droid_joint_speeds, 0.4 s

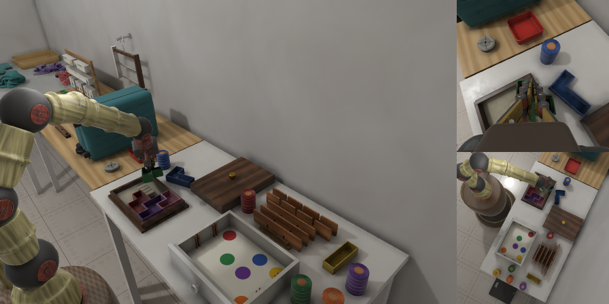R joints -15 -6 39 94 37 35 -71, 579 246 104, 27 42 -87, 85 -52 1, 1. Torso joints 29. Base. Camera -39 -839 880, 60 60 -52, 68 -73 -6

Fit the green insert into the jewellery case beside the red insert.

[0.11, -0.39, 0.34, 0.17, 0.67, 0.30, -1.17, 1.00, 0.000, 0.000, 0.000, 0.000]
